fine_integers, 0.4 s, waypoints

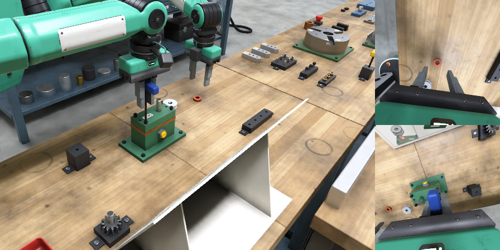R 607 96 162, 1 0 -100, -33 -94 0, 17. L 604 418 82, 0 0 -100, 97 -24 0, 50. Camera 985 -468 580, -34 74 -58, 88 46 7
60736,9612,16174,-30956,5217,-94,1742,60435,41838,8165,24686,19388,-70,4998

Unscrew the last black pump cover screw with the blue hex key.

60683,9585,16175,-30672,-6801,58,0,60440,41851,8159,24696,19405,-61,4998
